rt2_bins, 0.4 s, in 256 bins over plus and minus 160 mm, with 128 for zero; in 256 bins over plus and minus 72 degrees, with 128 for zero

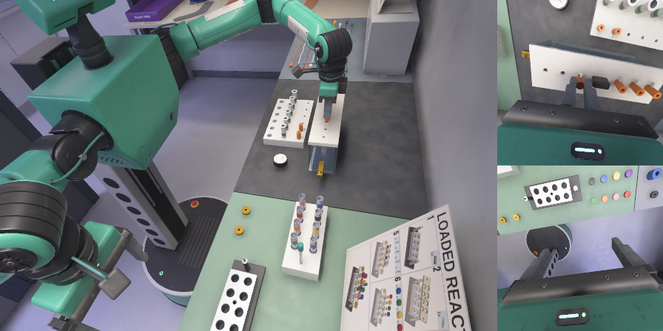R 381 -480 321, 0 0 -100, 0 -100 0, 110. L 634 171 183, -1 0 -100, 0 100 0, 14. Base. Camera 680 -546 748, -30 61 -74, 95 28 -15

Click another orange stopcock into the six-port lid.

0 128 128 128 128 128 128 0 128 128 120 128 128 128 255 128 128 128
